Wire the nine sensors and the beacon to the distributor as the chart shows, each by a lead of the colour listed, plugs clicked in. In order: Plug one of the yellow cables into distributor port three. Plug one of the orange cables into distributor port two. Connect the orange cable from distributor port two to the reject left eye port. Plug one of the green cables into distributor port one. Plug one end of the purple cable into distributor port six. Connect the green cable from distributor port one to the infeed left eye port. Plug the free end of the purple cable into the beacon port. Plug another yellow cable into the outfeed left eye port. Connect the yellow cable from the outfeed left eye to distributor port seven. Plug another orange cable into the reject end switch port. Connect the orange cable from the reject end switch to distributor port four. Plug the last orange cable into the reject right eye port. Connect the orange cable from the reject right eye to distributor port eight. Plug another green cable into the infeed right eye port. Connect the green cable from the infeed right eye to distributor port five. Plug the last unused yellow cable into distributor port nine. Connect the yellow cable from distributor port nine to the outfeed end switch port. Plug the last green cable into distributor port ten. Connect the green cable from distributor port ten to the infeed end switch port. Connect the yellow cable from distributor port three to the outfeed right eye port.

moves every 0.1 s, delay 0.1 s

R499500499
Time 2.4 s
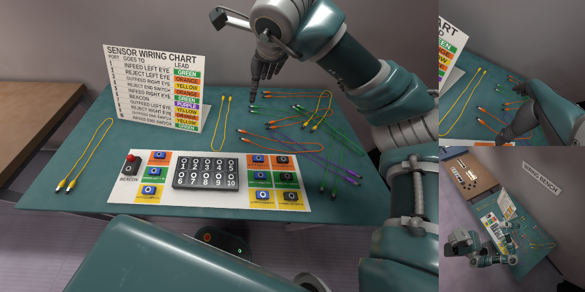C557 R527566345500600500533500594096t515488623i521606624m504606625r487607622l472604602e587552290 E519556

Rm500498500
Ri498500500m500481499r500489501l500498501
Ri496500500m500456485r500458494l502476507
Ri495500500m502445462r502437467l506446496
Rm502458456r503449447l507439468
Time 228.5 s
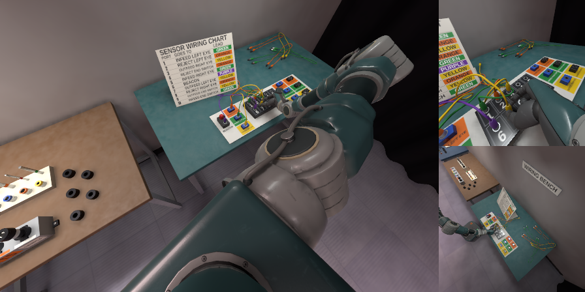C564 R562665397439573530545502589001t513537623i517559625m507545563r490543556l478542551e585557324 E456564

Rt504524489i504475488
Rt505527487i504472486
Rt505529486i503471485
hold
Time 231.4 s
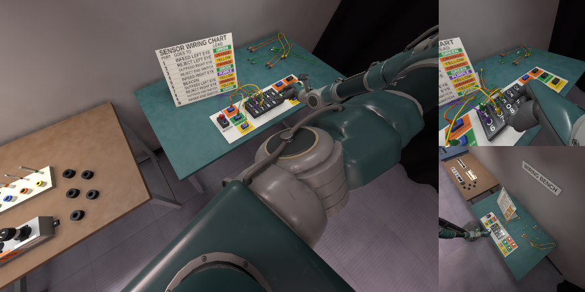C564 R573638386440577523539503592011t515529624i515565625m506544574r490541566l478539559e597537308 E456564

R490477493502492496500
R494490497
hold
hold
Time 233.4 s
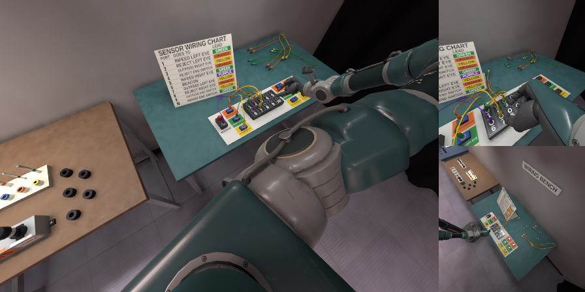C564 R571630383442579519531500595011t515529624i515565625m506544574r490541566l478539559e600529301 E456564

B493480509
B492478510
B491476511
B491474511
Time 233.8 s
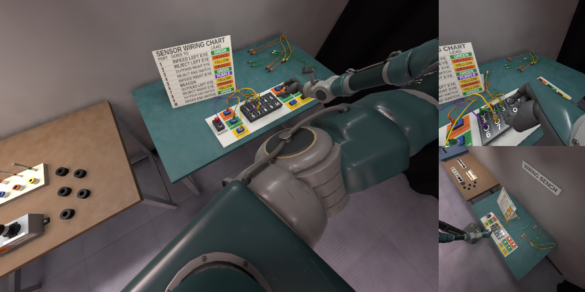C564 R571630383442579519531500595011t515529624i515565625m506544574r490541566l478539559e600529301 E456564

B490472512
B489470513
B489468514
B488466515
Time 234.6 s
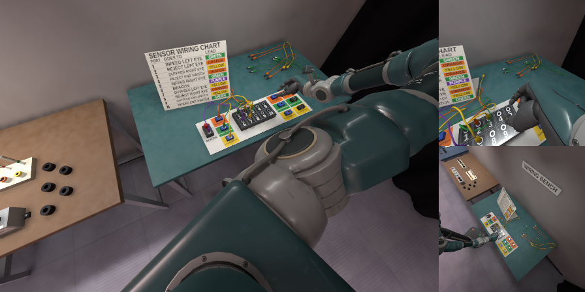C564 R571630383442579519531500595011t515529624i515565625m506544574r490541566l478539559e599529301 E456564

B486459518
B485458519
B485457519
B485456519
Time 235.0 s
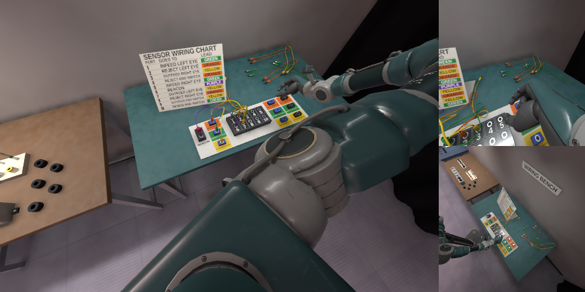C564 R571630383442579519531500595011t515529624i515565625m506544574r490541566l478539559e599529301 E456564

B484455520
B484454521
B484454521
B484453520
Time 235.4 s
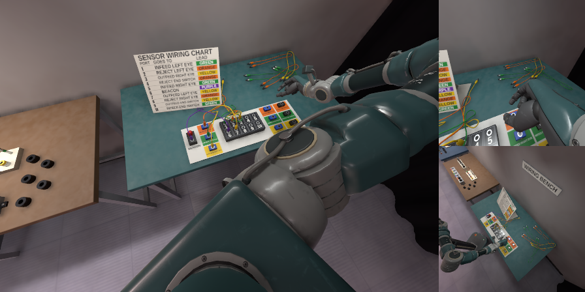C564 R571630383442579519531500595011t515529624i515565625m506544574r490541566l478539559e599529301 E456564

B483452520
B483452521
B483452521
B483452521
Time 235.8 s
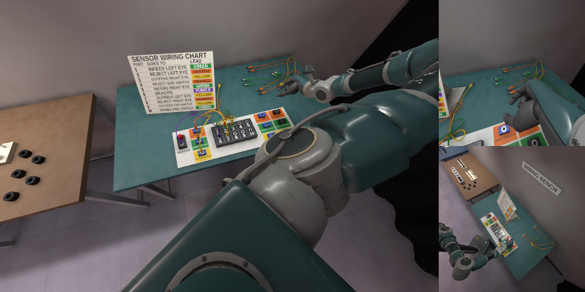C564 R571630383442579519531500595011t515529624i515565625m506544574r490541566l478539559e599529301 E456564

B483452521
B484452522
B484452521
B483452521
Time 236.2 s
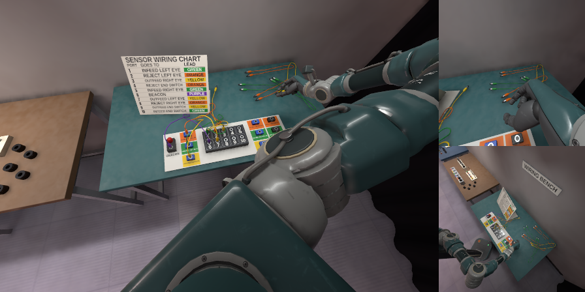C564 R571630383442579519531500595011t515529624i515565625m506544574r490541566l478539559e599529301 E456564

B483453521
B484453521
B484454520
B484455520
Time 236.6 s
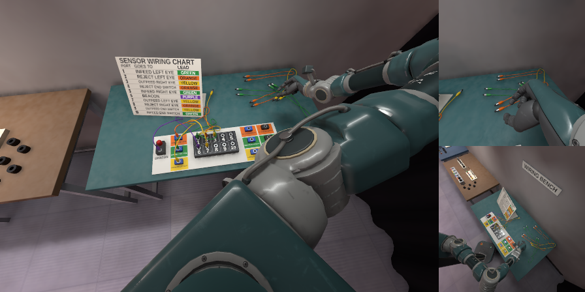C564 R571630383442579519531500595011t515529624i515565625m506544574r490541566l478539559e599529301 E456564

B485456519
B485456519
B485457519
B485459519
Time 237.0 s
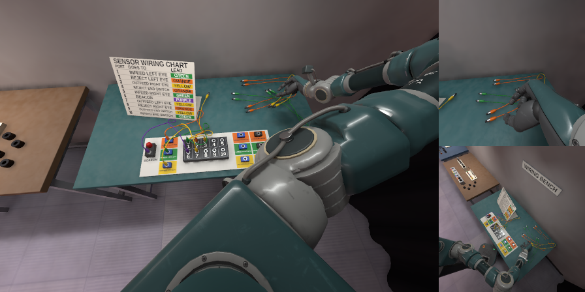C564 R571630383442579519531500595011t515529624i515565625m506544574r490541566l478539559e599529301 E456564

B486460517
B486461516
B487463516
B488465516
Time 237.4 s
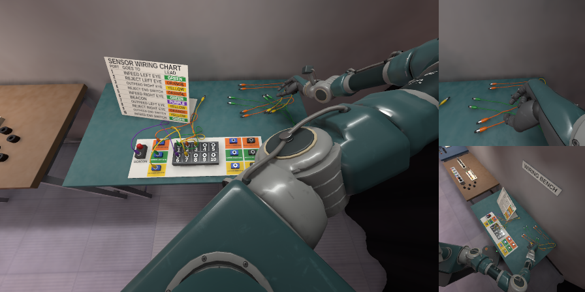C564 R571630383442579519531500595011t515529624i515565625m506544574r490541566l478539559e599529301 E456564

B488466515
B488467514
B489469514
B490472513
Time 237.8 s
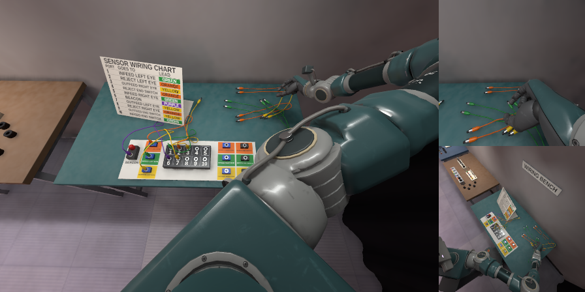C564 R571630383442579519531500595011t515529624i515565625m506544574r490541566l478539559e599529301 E456564

B491474512
B491475511
B492477510
B492479509
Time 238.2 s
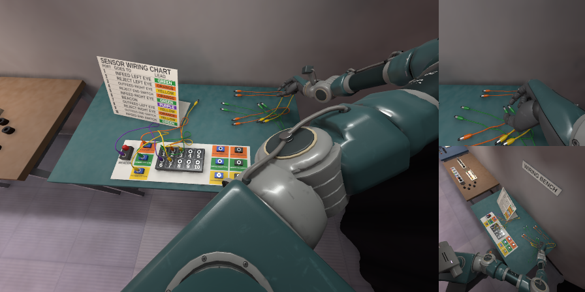C564 R571630383442579519531500595011t515529624i515565625m506544574r490541566l478539559e599529301 E456564

B493481508
B494483507
B495486506
B496488506
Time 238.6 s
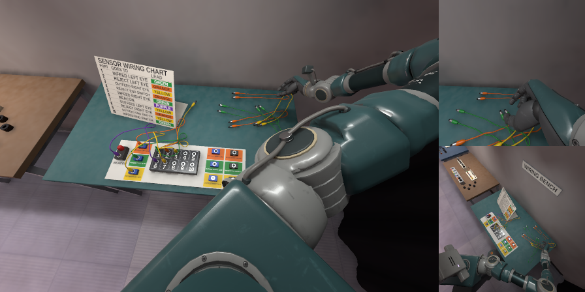C564 R571630383442579519531500595011t515529624i515565625m506544574r490541566l478539559e599529301 E456564

B496490505
B497492503
B498495502
hold
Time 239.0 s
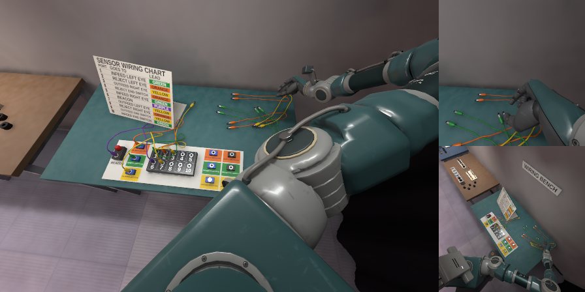C564 R571630383442579519531500595011t515529624i515565625m506544574r490541566l478539559e599529301 E456564

hold
hold
hold
hold
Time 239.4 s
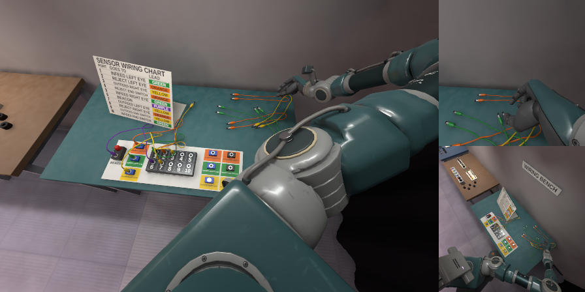C564 R571630383442579519531500595011t515529624i515565625m506544574r490541566l478539559e600529301 E456564

hold
R498504499e499505503
R498511498e499513503
R498518499e499520503
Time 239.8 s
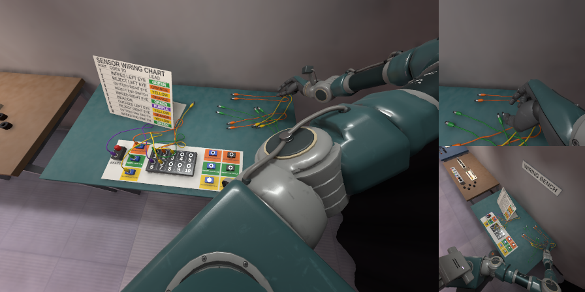C564 R571631383442579519531500595011t515529624i515565625m506544574r490541566l478539559e599529301 E456564

R498522499e499524504
R498523499e499524504
R498519499e499521502
R498510498e499514500
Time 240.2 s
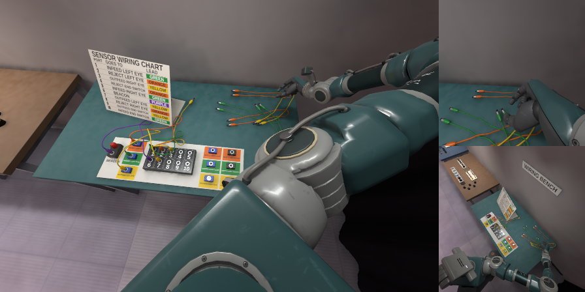C564 R571632383442579519531500595011t515529624i515565625m506544574r490541566l478539559e599530301 E456564

hold
hold
R499500499
hold
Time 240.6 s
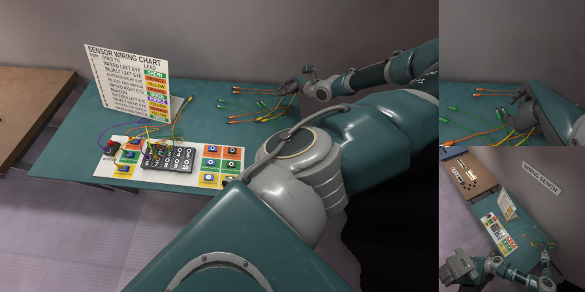C564 R571630383442579519531500595011t515529624i515565625m506544574r490541566l478539559e599528301 E456564

hold
R494501497505495498500
R489502494510489497500
R485503492514484496500
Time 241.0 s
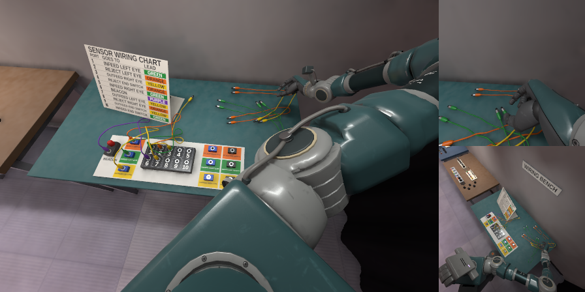C564 R571630383442579519528497596011t515529624i515565625m506544574r490541566l478539559e600529301 E456564

R483503491517481496500
R483504491518480496500
R484504491519480497500
R485504491520480499500
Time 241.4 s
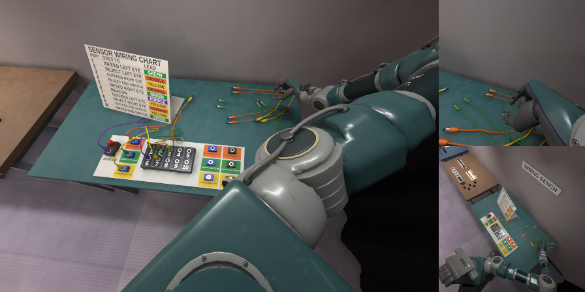C564 R564632380441578522501473596011t515529624i515565625m506544574r490541566l478539559e599533304 E456564

R486504492520480500500
R487504493520480500500
R488504493520481500500
R490503494521482499500
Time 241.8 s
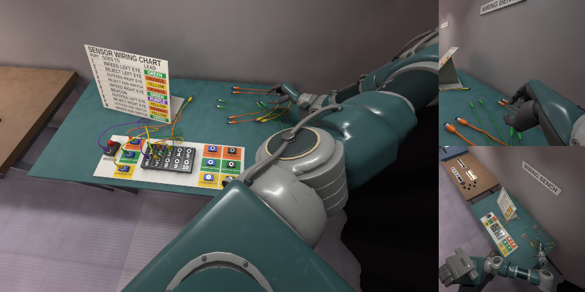C564 R558633377435571526473446580011t515529624i515565625m506544574r490541566l478539559e597541311 E456564

R492502495522482499500
R493502496522482498500
R494503497522483497500
R494502497522483496500
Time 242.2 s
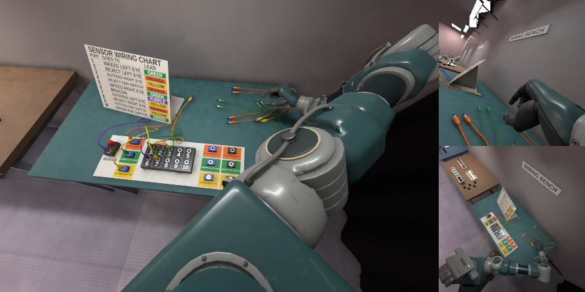C564 R555634375429564529453426548011t515529624i515565625m506544574r490541566l478539559e591550318 E456564

R494502497521483496500
R494502498520482495500
R493502498520482494500
R492501498520481493500
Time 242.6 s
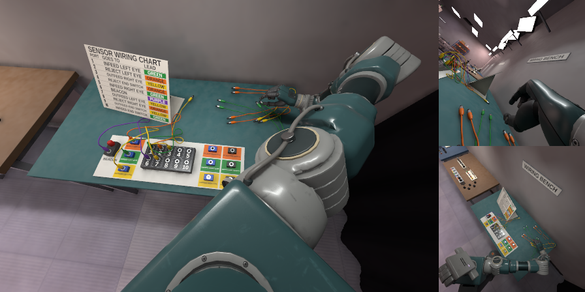C564 R552635374425559530440420508011t515529624i515565625m506544574r490541566l478539559e586557324 E456564

R490501497519480493500
R489501497518480493500
R487501496517480492500
R485502496517479492500
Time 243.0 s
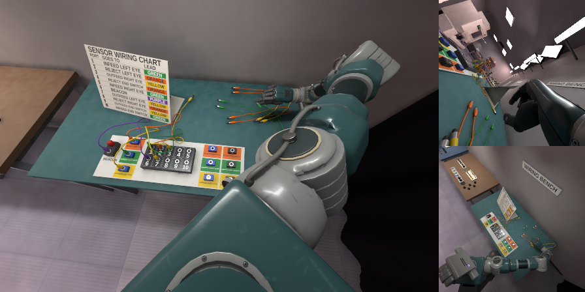C564 R548636373423559524436431467011t515529624i515565625m506544574r490541566l478539559e582561327 E456564

R484502495516478493500
R483503495516478493500
R481503495516478494500
R480504494515477495500
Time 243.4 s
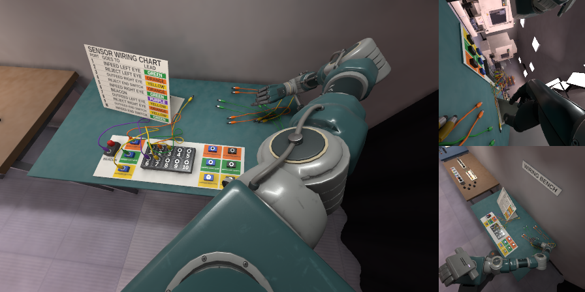C564 R542638372424563514446450432011t515529624i515565625m506544574r490541566l478539559e580560329 E456564

R479505493515477496500
R477506493516477497500
R477508492516477499500
R477510492515477501500
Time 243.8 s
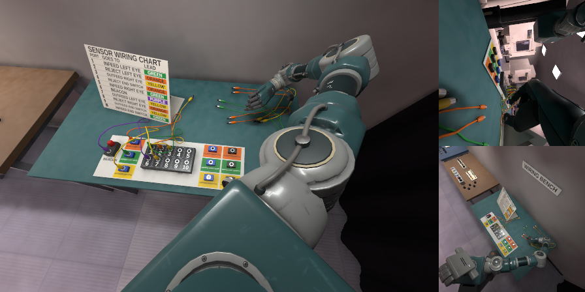C564 R533641369424565503472472408011t515529624i515565625m506544574r490541566l478539559e576560332 E456564

R478513493514478502500
R480517494512481502500
R483520494510484502500
R488521495507489502500
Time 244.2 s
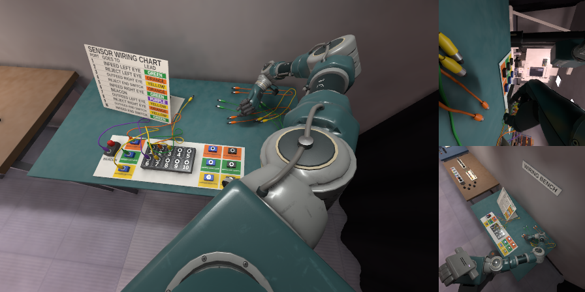C564 R523647366424564492505493400011t515529624i515565625m506544574r490541566l478539559e570563336 E456564

R494520496504494502500
R498512497
hold
hold
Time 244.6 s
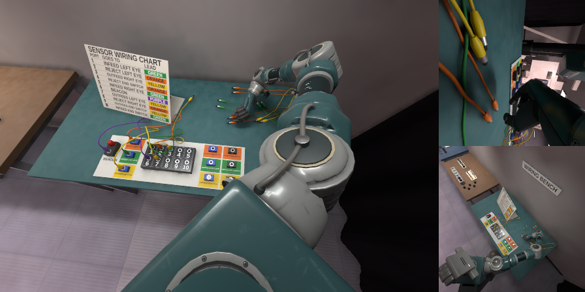C564 R520655365423562487516500401011t515529624i515565625m506544574r490541566l478539559e564567338 E456564

hold
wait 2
R501499499
hold
hold
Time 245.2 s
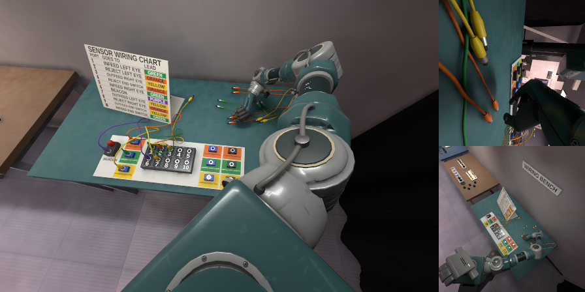C564 R520655365423563488516500401011t515529624i515565625m506544574r490541566l478539559e564567338 E456564

hold
R501511497497500499500
R501524497494500499500
R500526497495500499500
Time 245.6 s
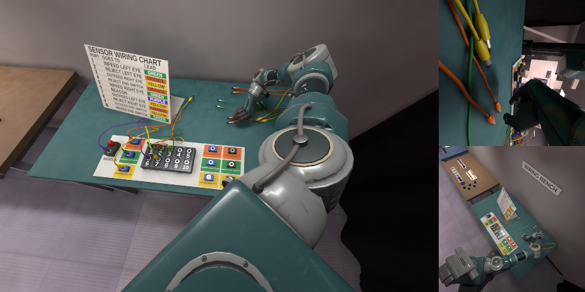C564 R521659365424563486516497401011t515529624i515565625m506544574r490541566l478539559e562569339 E456564

R500520497
R501510497
hold
hold
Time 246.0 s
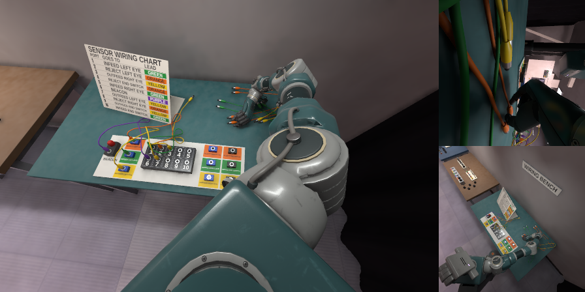C564 R521666365423562484516494401010t512529624i515565625m506544574r490541566l478539559e554579339 E456564

Rt505499501
hold
Rt506499501
Rt507499501
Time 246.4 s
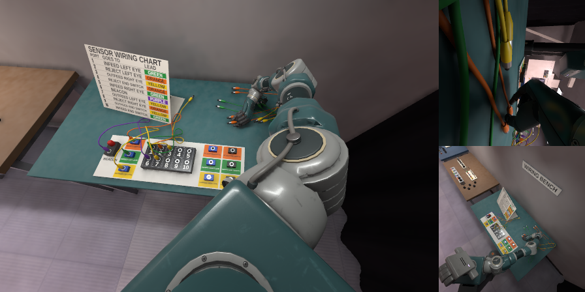C564 R521666365423562484516494401010t512529624i515565625m506544574r490541566l478539559e554579339 E456564

Ri500500501
Rt508499501
Rt509498500
Rt509498500
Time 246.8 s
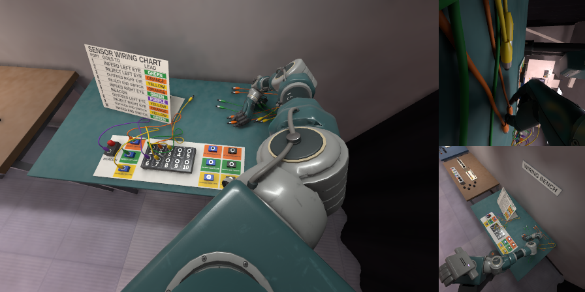C564 R521665365423562484516494401010t512529625i515565626m506544574r490541566l478539559e554579339 E456564

Rt509498500
R500500499t510498500i500500499
Rt505504501i501492500
Rt503503501i501493500
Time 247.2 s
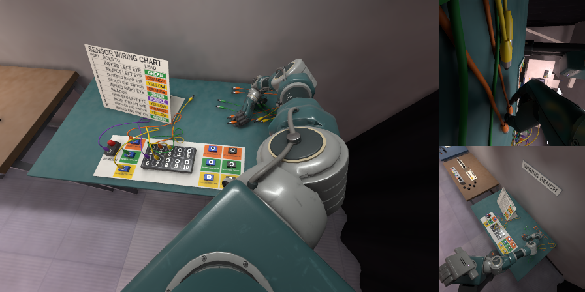C564 R521665366423562484516494401010t513529624i515565626m506544574r490541566l478539559e554579339 E456564

Rt502503501i501494500
Rt502506500i501491499
Rt502507500
Rt502507500
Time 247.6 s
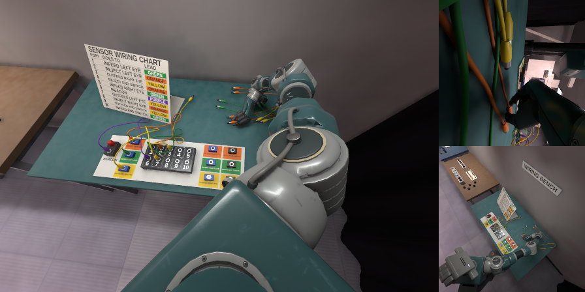C564 R521665366423562484516494401004t513532625i515559627m506544574r490541566l478539559e554579339 E456564

Rt503506498i502492497
Rt503510496i502487495m500500497r500500498l501500498
Rt504515494i503483493r500500497
Ri503483494m500500497l501500497
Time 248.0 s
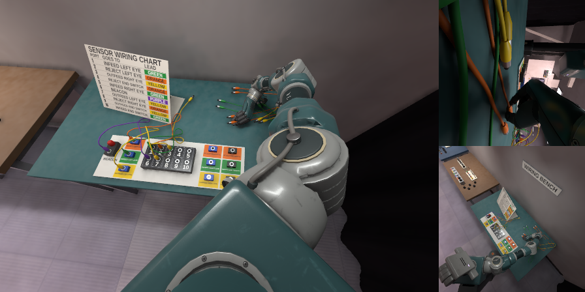C564 R521665366424562484516493401002t513534624i516559626m506544573r490541565l479539559e554579339 E456564

Rt503513496m500500497r500500497
Rm500500497r500500497l501500498
Rm500500497l501500498
Rm500500497r500500497l500500498
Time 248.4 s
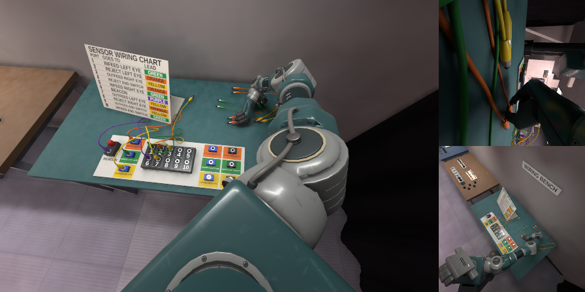C564 R521665366424562483516493401002t513534624i516559626m507544569r490540561l479539556e554579339 E456564

hold
Rm500500497r500501497l500500498
hold
Rm500500497r500501498l500501498
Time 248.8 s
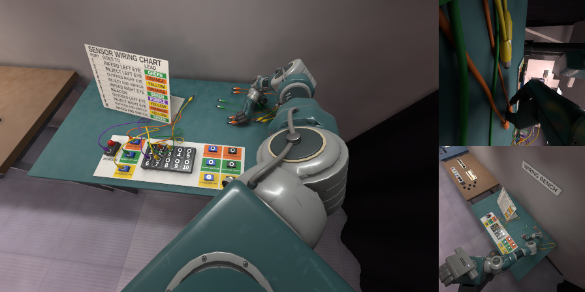C564 R521665366424562483516493401002t513534624i516559626m507544566r490541558l479540553e554579339 E456564

hold
hold
Rm500501499r500501499l500501499
hold
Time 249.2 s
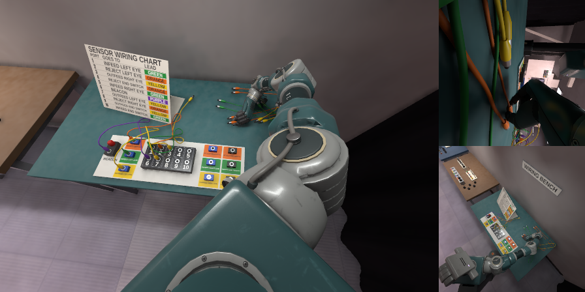C564 R521665366424562483516493401002t513534624i516559626m507544564r490541557l478541552e554579339 E456564

hold
hold
hold
R500498498
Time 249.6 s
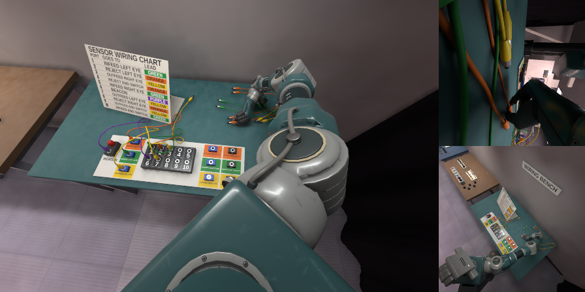C564 R521665366424562483516493401002t513534624i516559626m507545563r490542556l478541551e554579339 E456564

R500494498
R500489499t502511497i503485495r499501499
R500485498t501508498i501489497
R500489497t501506498i501491497m500499501r500500501l501500501
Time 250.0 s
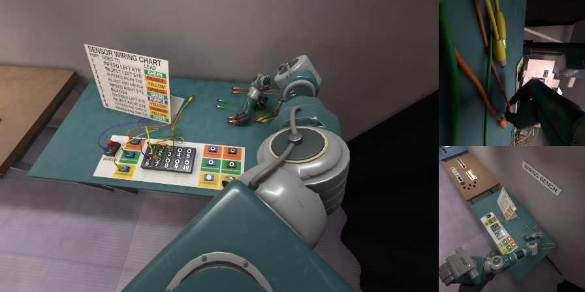C564 R521663365424563484516493401003t513533624i517558626m507545563r490543556l478541551e556577339 E456564

Rt501507498m500499502
Rr500499502
Rt502509498i501492498m500500502l500500501
hold
